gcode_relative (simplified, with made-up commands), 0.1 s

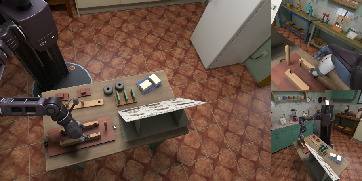R 604 -232 127, 19 30 -94, 89 -45 4, 35, tips 13 15 105, 20 62 106, 5 63 106, -8 34 55, -18 33 50. Base. Camera 850 -314 986, -20 42 -88, 79 60 11

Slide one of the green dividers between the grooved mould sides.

G91 G1 X0.6 Y14.4 Z5.5 A-2.2 B0.8 C3.4 S34.2
